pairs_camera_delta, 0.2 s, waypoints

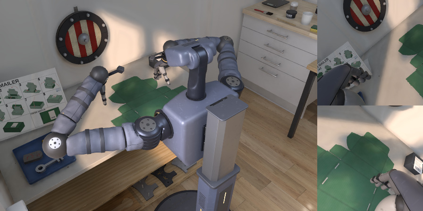R 20 -135 1587, 17 88 45, -56 -29 78, 96, tips 15 -12 123, 21 106 124, 4 106 125, -13 107 122, -28 104 102. L -271 -43 1355, 3 73 68, 54 57 -63, 89, tips 15 3 125, 21 -100 126, 4 -102 125, -12 -102 122, -28 -101 104. Base. Camera 1143, -3 -77 -64

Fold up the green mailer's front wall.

R: position x=+4 y=+59 z=+101 rotation rx=-19.1 ry=+8.2 rz=-9.0 thumb thumb_x=+0 thumb_y=+2 thumb_z=+1 index index_x=+0 index_y=-3 index_z=+1 middle middle_x=+0 middle_y=-2 middle_z=+0 ring ring_x=+0 ring_y=-3 ring_z=+0 little little_x=+0 little_y=-2 little_z=+1 | L: position x=+11 y=-1 z=+64 rotation rx=+6.3 ry=+4.6 rz=+3.1 grip=-21 thumb thumb_x=+0 thumb_y=-19 thumb_z=+1 index index_x=+0 index_y=+12 index_z=+2 middle middle_x=+0 middle_y=+6 middle_z=+0 ring ring_x=+0 ring_y=+6 ring_z=+0 little little_x=+0 little_y=+4 little_z=+2 | base forward=+0 left=+0 turn_left=+0.0
